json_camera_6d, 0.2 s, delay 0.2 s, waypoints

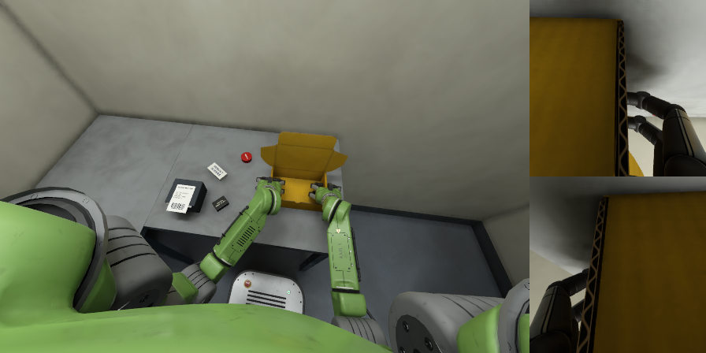R 252 52 825, 13 -22 97, -99 -11 11, 10, tips 18 -11 130, 18 15 128, -18 11 130, -18 -12 129. L 25 28 835, 8 -20 98, -99 -11 6, 5, tips 18 7 129, 18 -14 127, -18 -13 130, -18 8 129. Base. Head 10 58. Camera 750, 0 -53 -85
{"right": {"position": [0.252, 0.052, 0.825], "rotation": [-0.083, 0.969, 0.234, -0.988, -0.110, 0.107], "gripper": 0.010, "thumb": [0.018, -0.011, 0.130], "index": [0.018, 0.015, 0.128], "middle": [-0.018, 0.011, 0.130], "ring": [-0.018, -0.012, 0.129]}, "left": {"position": [0.025, 0.028, 0.835], "rotation": [-0.100, 0.974, 0.205, -0.992, -0.114, 0.056], "gripper": 0.005, "thumb": [0.018, 0.007, 0.129], "index": [0.018, -0.014, 0.127], "middle": [-0.018, -0.013, 0.130], "ring": [-0.018, 0.008, 0.129]}, "base": [0.000, 0.000, 0.000], "head": [0.176, 1.011]}

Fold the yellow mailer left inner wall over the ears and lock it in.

{"right": {"position": [0.253, 0.060, 0.834], "rotation": [-0.085, 0.961, 0.264, -0.986, -0.119, 0.116], "gripper": 0.007, "thumb": [0.018, -0.009, 0.128], "index": [0.018, 0.015, 0.128], "middle": [-0.018, 0.007, 0.128], "ring": [-0.018, -0.011, 0.128]}, "left": {"position": [0.025, 0.035, 0.847], "rotation": [-0.088, 0.963, 0.254, -0.994, -0.100, 0.035], "gripper": 0.003, "thumb": [0.018, 0.005, 0.127], "index": [0.018, -0.015, 0.129], "middle": [-0.018, -0.004, 0.125], "ring": [-0.018, 0.002, 0.124]}, "base": [0.000, 0.000, -0.001], "head": [0.158, 1.001]}
